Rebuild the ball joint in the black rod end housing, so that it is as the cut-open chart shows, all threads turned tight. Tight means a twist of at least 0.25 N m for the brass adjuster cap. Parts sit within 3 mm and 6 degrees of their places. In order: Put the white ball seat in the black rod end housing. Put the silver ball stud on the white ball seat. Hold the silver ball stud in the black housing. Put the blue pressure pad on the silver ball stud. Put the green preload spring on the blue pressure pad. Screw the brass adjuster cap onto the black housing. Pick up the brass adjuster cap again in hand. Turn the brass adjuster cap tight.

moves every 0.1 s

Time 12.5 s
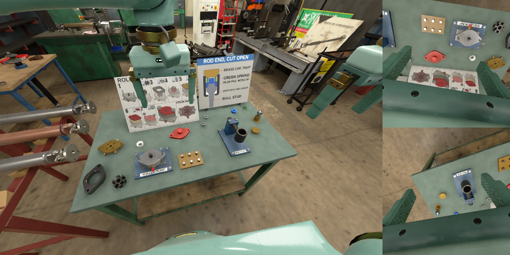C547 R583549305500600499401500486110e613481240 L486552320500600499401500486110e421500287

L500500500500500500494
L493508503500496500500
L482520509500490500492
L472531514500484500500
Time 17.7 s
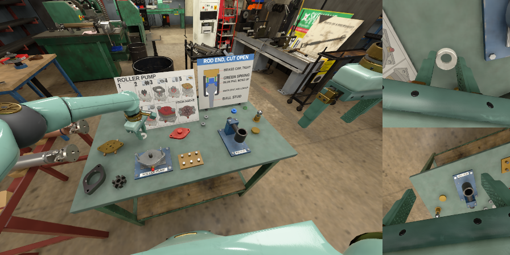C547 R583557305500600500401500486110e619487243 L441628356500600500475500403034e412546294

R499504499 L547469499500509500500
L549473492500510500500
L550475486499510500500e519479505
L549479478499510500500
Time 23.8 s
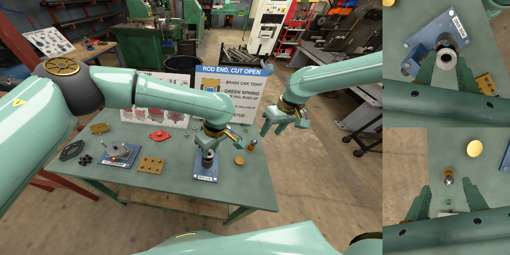C547 R579602332500600499401500486052e612503285 L519606314500600500418500443034e451528299

R496544526
R497538519
R498530510
R499517504
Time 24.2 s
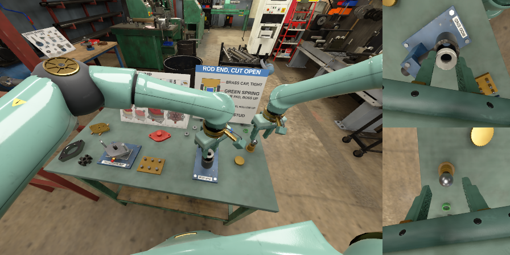C547 R578618340500600499401500486052e607513296 L518606314500600500418500443034e451528299

hold
hold
hold
hold
hold
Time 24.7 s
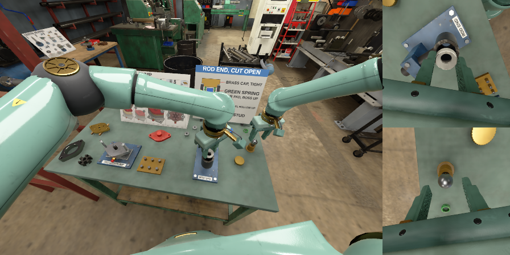C547 R578619340500600500401500486052e607514296 L518606314500600500418500443034e451528299

R501508502 L500508499
R502516504 L499514500
R502521504 L499512500
R501519502
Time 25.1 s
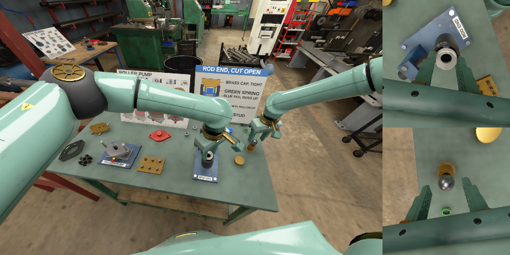C547 R578625341500600500401500486052e606518299 L518610314500600500418500443034e451531299

R500512500 L500500499
R499504499
hold
hold
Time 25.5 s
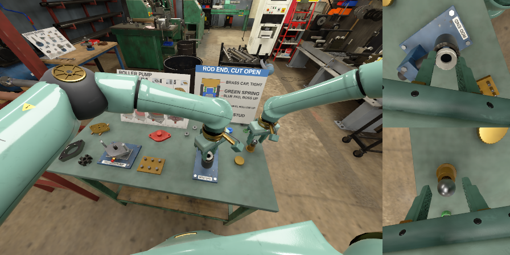C547 R578628342500600500401500486052e605520300 L518610314500600500418500443034e451531299

L500502500
L500504499
L500505499
L500505500
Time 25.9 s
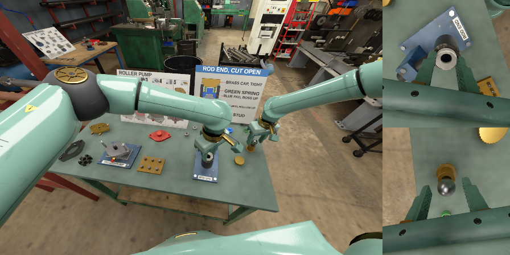C547 R578628342500600500401500486052e605520300 L518612314500600500418500443034e452532299

L500503500
hold
hold
hold
hold
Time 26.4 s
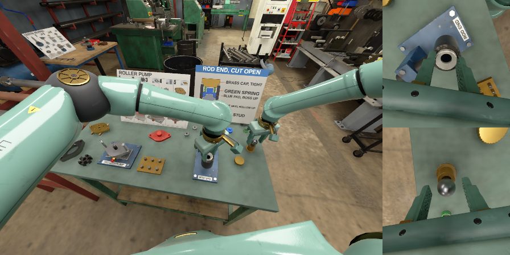C547 R578628342500600500401500486052e605520300 L518613314500600500418500443034e452532299

R500500499500500500464 L500500500500500500510
hold
hold
R500499500
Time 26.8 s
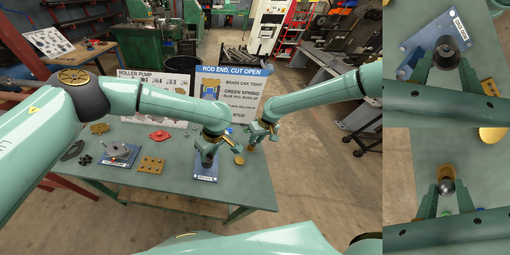C547 R578628341500600500401500486029e605520300 L518613314500600500418500443044e452533299

hold
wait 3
L499500499
R500498499
hold
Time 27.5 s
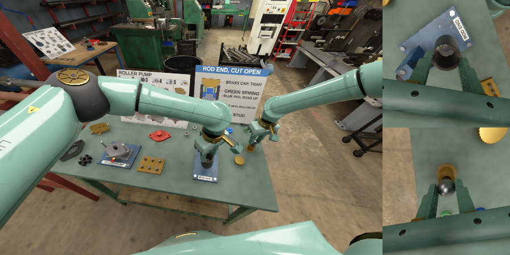C547 R578628341500600500401500486029e605520300 L518613314500600500418500443044e451532299

hold
hold
R499482500500497500500 L489491496
R499463500500494500500 L477481494
R499448499500492500500 L464473492
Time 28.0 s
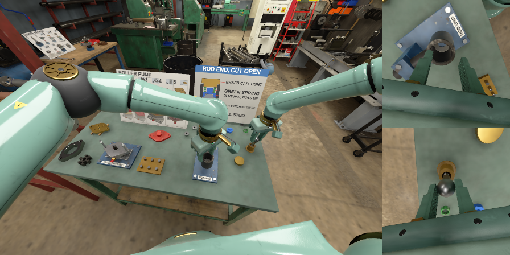C547 R578621342500600500402500482029e607516297 L514609313500600500418500443044e447529299

R498444497500491500500 L456472490
R497442497500489500500 L451472489
R495442497499488500500e507478480 L450472489
R492443496499488499500e504479482 L450472489
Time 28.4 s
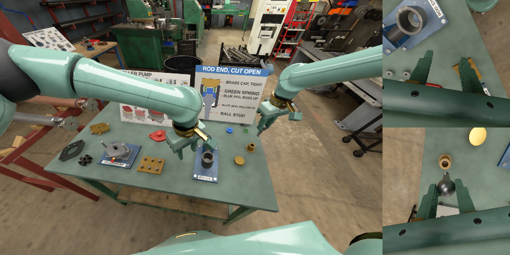C547 R577598341500600500405500468029e611505288 L495598309500600500418500443044e427519296

R488443494500487499500 L450472489
R483445491500486500500 L450472489e450485477
R478447489499484500500 L451473489
R473453486499482500500e496487492 L456476490
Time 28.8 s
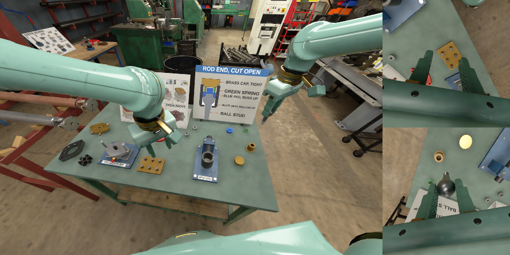C547 R571576338500600500414500450029e610497282 L475587305501600500418501443044e407512287

R467460484500481500500e494490496 L464480492
R462470482500480500500e492493502 L479488495
R457478480500480500500e489496508
R453487478499480500500e487500514
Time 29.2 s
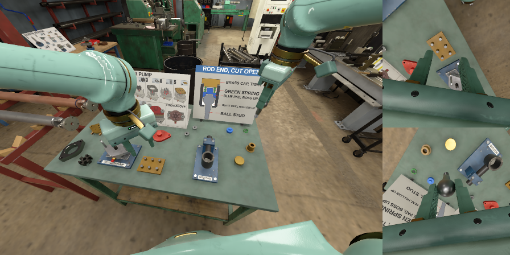C547 R556563331500600500431500428029e607494282 L465581303500600500418500443044e398510281

R451496476499480500500e483503519
R452503477500480500500e482505521
R454509478500480500500e481508523
R459514480500480501500e481512524
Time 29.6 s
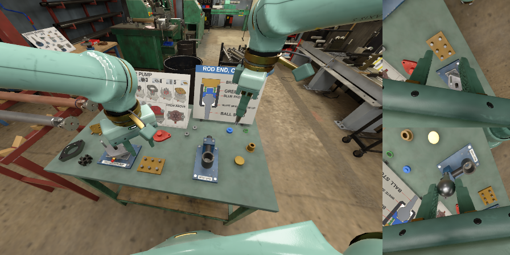C547 R536563322501600500454501411029e600495290 L465582303500600500418500443044e398510281

R464520483500481501500e480513523
R468529485500482501500e478514523
R472538486500483500500e478519524
R478546490500485500500e484533527
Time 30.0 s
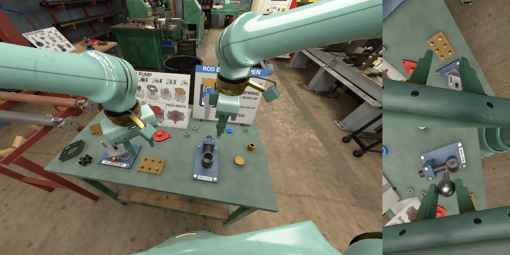C547 R523575316501600500478500402029e591501300 L465582303500600500418500443044e398510281

R485551493500487501500e491548527
R492547496500489501500e497550522 L500499500
R499538498500492501500e500534512
R502521499500495501500e501512503
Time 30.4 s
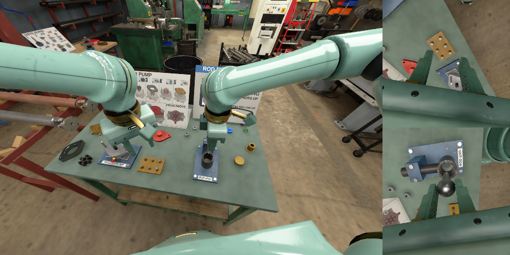C547 R519594314500600500494500400029e588518309 L465582303500600500418500443044e398510281

Re501502500
hold
hold
hold
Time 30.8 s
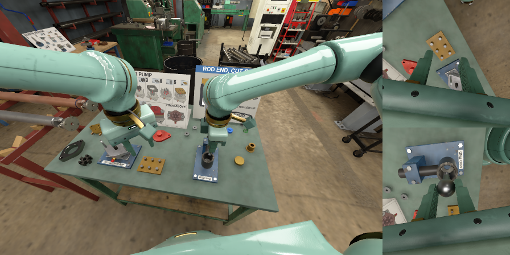C547 R519596314500600500496500400029e588519309 L465582303500600500418500443044e398510281

hold
hold
hold
R500499499
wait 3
L500499499
R500498499e501501500 Le500502499
Re501503499 Le499504499
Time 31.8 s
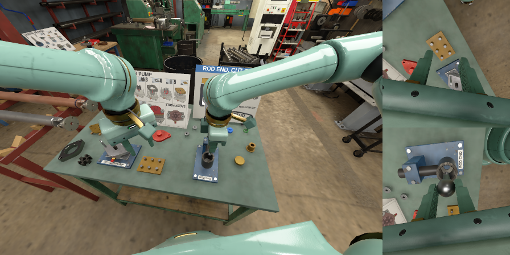C547 R519594313500600500496500400029e588517309 L465580303500600500418500443044e398508281

Re502504499 L500499500e499505498
Re502504499 Le499504498
Re502506499 Le499506498
Re502506499 Le499507498
